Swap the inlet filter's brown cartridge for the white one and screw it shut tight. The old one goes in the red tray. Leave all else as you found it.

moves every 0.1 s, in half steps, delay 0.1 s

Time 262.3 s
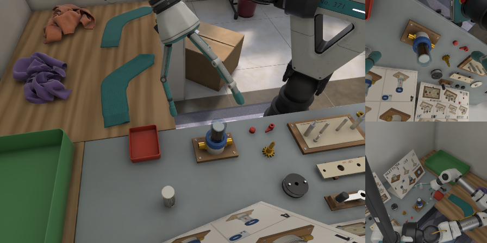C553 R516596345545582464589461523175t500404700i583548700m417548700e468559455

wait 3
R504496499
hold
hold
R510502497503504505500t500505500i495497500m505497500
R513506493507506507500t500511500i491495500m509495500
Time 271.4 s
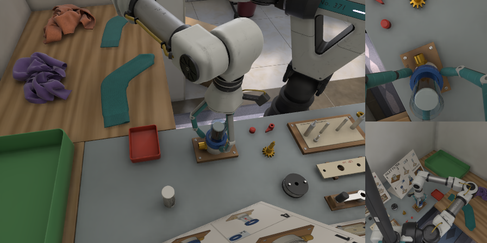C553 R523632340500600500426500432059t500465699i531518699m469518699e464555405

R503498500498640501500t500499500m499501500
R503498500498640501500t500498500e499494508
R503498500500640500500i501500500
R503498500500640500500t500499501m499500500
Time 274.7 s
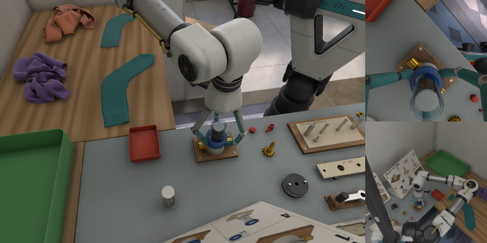C553 R523632339501600500585499553051t500469699i528516699m471516699e465550405

R504496502498358501500
R504496502498356501500i465481487m536482487
R504496502500356503500e496508508
R504496502501356502500
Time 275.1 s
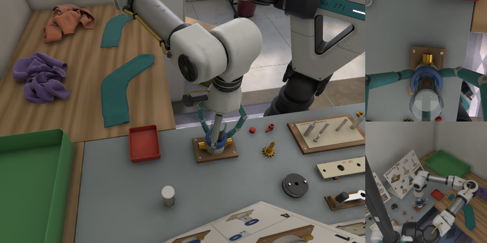C553 R523632339501600500518500598051t500469699i528516699m471516699e465551405

R504496502501356502500
R502496503500358500500e497508510
R502496503500358500500
R501496504500358500500
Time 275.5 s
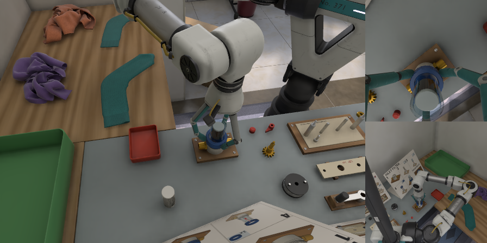C553 R523632339500600500439500580051t500470699i528516699m472517699e465553405

R502496503500356500500e495510511
R501496504500356500500
R500496503500356500500
R500496503500358500500e497510510
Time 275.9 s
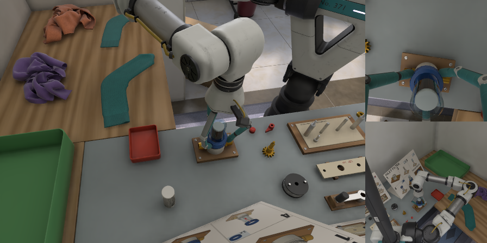C553 R523632339500600500400500509051t500469699i528516699m472517699e464554405

R501496502500358500500
R501496502500358500500i463482486m536482487e499504506
R500496500500358500500
R500496500500358500500
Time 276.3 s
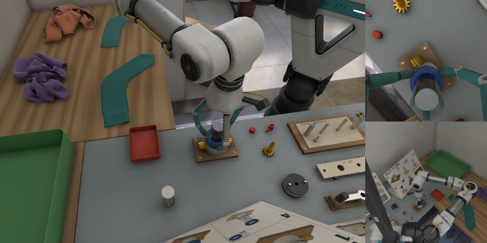C553 R523632340500600500426500433051t500470698i528516699m472517699e464555405

R500496500500366500500t500520495i472486491m528486491e499506506
R500496500500406500500t500507499i490495498m510495498
R502496499500460500500t500499500i501500500m499500500
R502496499500530500500t500499500i501501500m499501500
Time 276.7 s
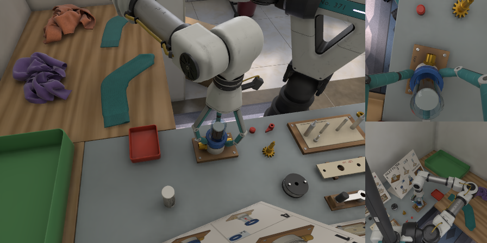C553 R523632340500600500492500400052t500469699i528516699m472517699e464556406

R502498499500586500500t500499500i501501500m499501500
R503498500501620502500t500499500i501502500m498501500e498496504
R503498500501634502500t500498500i501502500
R503498500500638500500t500498499
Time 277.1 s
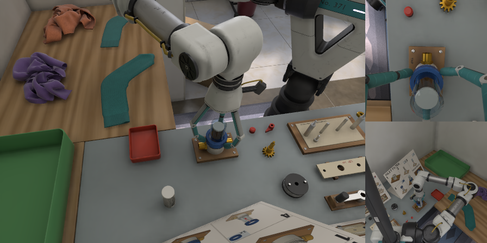C553 R523632340500600500459500409057t500466699i531517699m470518699e464556405

R503498500500640500500e499492508
R503498500500640500500t500499500
R503496500498640501500t500499501i501500500m499500500
R504498499498640501500t500498501e499496506
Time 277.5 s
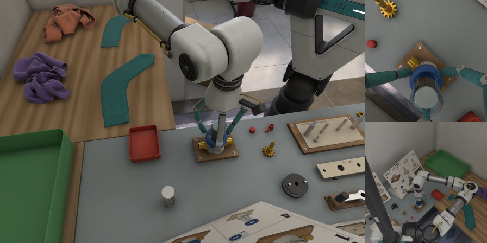C553 R523632340500600500406500467060t500464698i532519699m469519699e464554405

R503498500500640500500
R503498500500640500500e499490508
R503498500500640500500
R503498500498640501500
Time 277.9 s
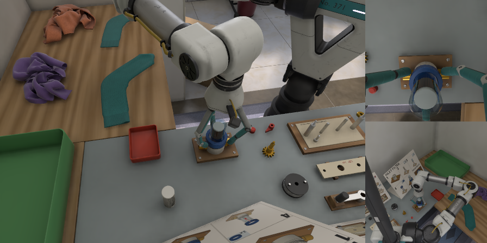C553 R523632340500600500411500547062t500462699i532518699m468519699e464553405

R503498500498640501500e501496504
R503498500500640500500
R503498500500640500500e499490508
R503498500500640500500
